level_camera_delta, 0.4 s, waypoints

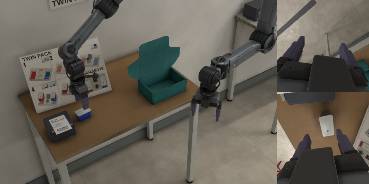R -326 1091 1329, 0 100 0, -57 0 82, 70. L 244 1041 1153, 0 100 0, -93 0 37, 94. Base. Camera 1203, -3 62 79, 100 5 0

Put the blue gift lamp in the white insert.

R501500498500500500500 L501500498 B489484500
